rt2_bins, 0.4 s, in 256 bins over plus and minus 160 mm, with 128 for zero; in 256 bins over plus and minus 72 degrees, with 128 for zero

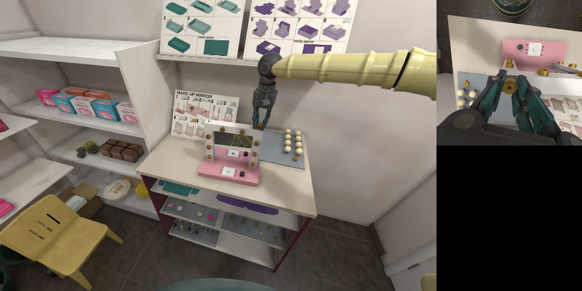R 772 -141 289, 0 0 -100, 41 91 0, 22. Base. Camera 136 4 676, 78 4 -63, 5 -100 0

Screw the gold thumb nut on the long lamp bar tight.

0 128 128 128 128 128 47 210 128 128 128
